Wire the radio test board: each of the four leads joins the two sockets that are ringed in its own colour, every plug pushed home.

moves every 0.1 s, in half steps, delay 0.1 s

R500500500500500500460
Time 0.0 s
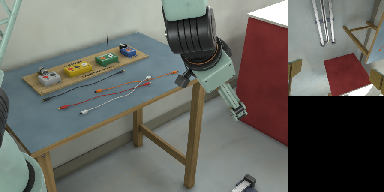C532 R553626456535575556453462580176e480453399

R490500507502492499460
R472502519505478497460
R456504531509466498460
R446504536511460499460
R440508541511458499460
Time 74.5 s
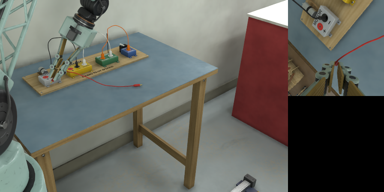C532 R407668560450584478585543470009e437502512

R476482535533480493500
R477484535533480493500
R476488535533480493500
R476490535533480493500
R478494533534480491500
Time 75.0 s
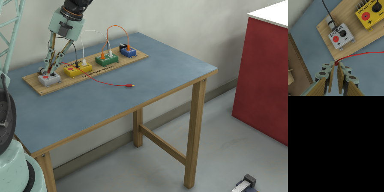C532 R400664569457590495590543499009e428492505

R479496531532478490500
R479500531532478490500
R479502531532478490500
R480506527530476490500
R485510525530476490500
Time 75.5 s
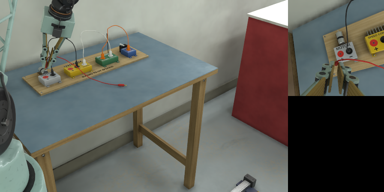C532 R395664578464592513590532529009e421488502

R483516522528476489500
R486520519527476487500
R489522516525476486500
R493526510521476485500
R496528507518476487500
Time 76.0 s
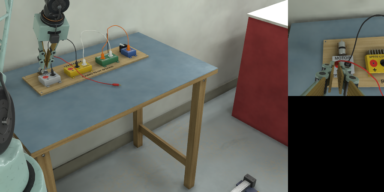C532 R391668583469591527583513554009e416488502

R499522504513484489500
hold
R500500500501498498500
hold
hold
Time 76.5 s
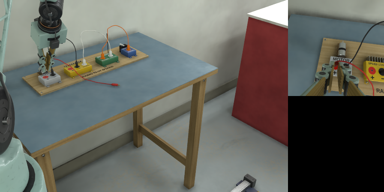C532 R390672584472590532577501564009e414490504

hold
R500512500
R502526501
R501528502
R500520500
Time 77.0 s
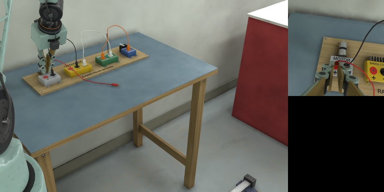C532 R390675584472591532577501564009e414492506

R500514500
R500514500
R500518500
R500524500
R500528500
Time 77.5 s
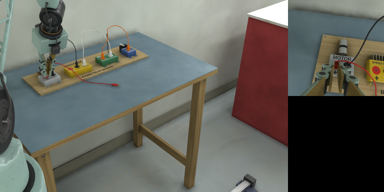C532 R390679584472590532577501564009e414495509

R500528500
R500524500
R500524500
hold
hold
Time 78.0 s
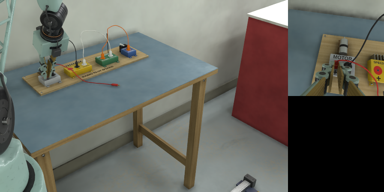C532 R390681584470590533576502565009e415497510

R500512500
R500502500497502497510
R500500500
hold
hold
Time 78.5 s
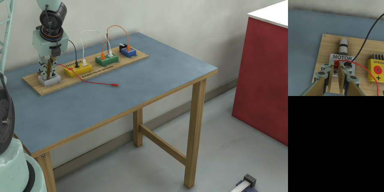C532 R390681584471590532577502564018e414496510

R500500500
hold
hold
R505480497499496498500
R512460495495494496500
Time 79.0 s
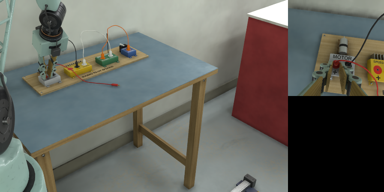C532 R390681584472590532577501564019e414496510

R521452493493492494500
R529458494494490492500
R533464495494490492500
R537466494493490490500
R540472497491488489500
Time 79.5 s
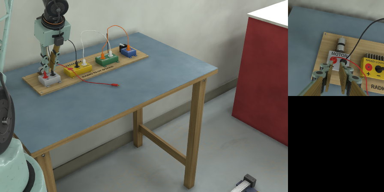C532 R396670583474593527572500569019e416489503

R542474498489488487510
R551478498490488485500
R554482499488486482500
R561488499487486480500
R566492500486486475500
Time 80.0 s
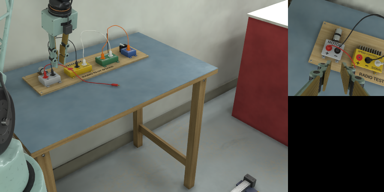C532 R409663582484598515563498578029e419486500

R570496501484486470500
R576504503483486466500
R576510503481486463500
R574514503482486462500
R572516504482486462500
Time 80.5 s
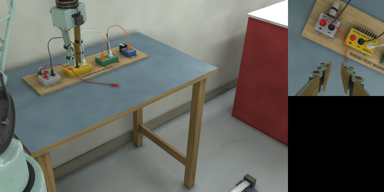C532 R427663583505600502553496585029e419490504

R570520503484486460500
R567524505484488460500
R562526503484488460500
R557526504484486460500
R553526503484486460500
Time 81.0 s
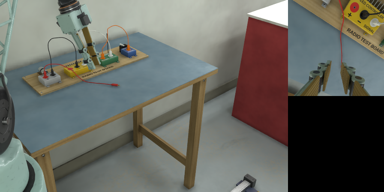C532 R445668584535593490541494591029e414501513

R547528503484488460500
R541530503484488460500
R537532502484486460500
R531530501484486460500
R523532498484486460500
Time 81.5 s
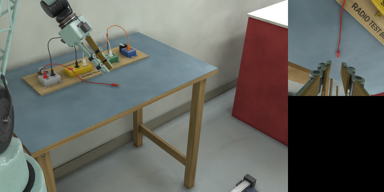C532 R458674585563576484529496595029e407518525

R515532498484486460500
R509530498486486463500
R502520499491490474500
R499510496
hold
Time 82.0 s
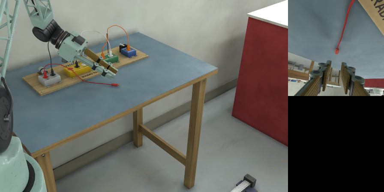C532 R462681586584552484518500598029e397538534

hold
hold
hold
hold
R501502498
hold
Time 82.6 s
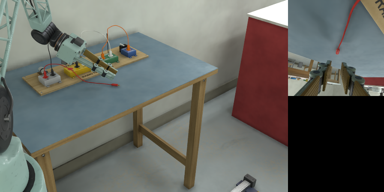C532 R462681585584552485518500598029e397539534

R501502498
hold
hold
R500520500500500500491
R500540500
R500548500
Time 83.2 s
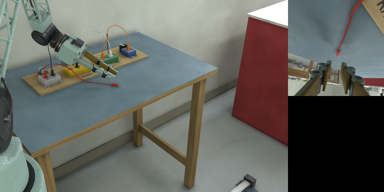C532 R462684585584552484518500598029e397539535

R500536500
R500524500
R499516502
hold
hold
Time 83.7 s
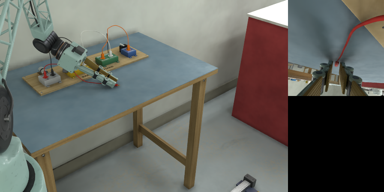C532 R462691585585551484518500598020e397547537

R500502500500500500490
R500502500500500500490
R500502500499500502490
R500500500499500502489
hold
hold
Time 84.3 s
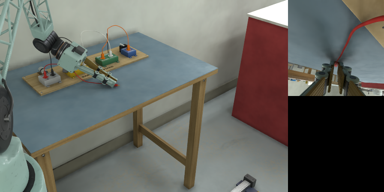C532 R462691585584552484518500598011e397547537

hold
hold
hold
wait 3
R499500502
hold
